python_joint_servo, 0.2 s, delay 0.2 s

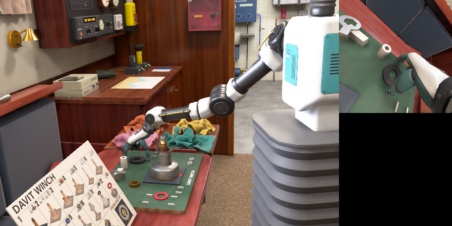R joints 33 29 42 33 -42 -14, 542 -528 31, 0 0 -100, 98 -21 0, 85, tips 15 -4 124, 24 97 125, 7 97 125, -10 40 66, -22 39 59. Torso joints 405. Base. Camera 478 971 677, -6 -96 -28, -100 7 -4
arm.servo_j([0.575, 0.506, 0.725, 0.578, -0.735, -0.247])
arm.gripper.move(0.085)
arm.move_thumb(0.015, -0.004, 0.124)
arm.move_index(0.024, 0.097, 0.125)
arm.move_middle(0.007, 0.097, 0.125)
arm.move_ring(-0.010, 0.040, 0.066)
arm.move_little(-0.022, 0.039, 0.059)
torso.move(0.405)
base.move(0.000, 0.000, 0.000)

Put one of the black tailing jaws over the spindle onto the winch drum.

arm.servo_j([0.580, 0.505, 0.714, 0.579, -0.732, -0.254])
arm.gripper.move(0.061)
arm.move_thumb(0.015, 0.009, 0.124)
arm.move_index(0.024, 0.085, 0.125)
arm.move_middle(0.006, 0.084, 0.125)
arm.move_ring(-0.010, 0.041, 0.066)
arm.move_little(-0.021, 0.039, 0.059)
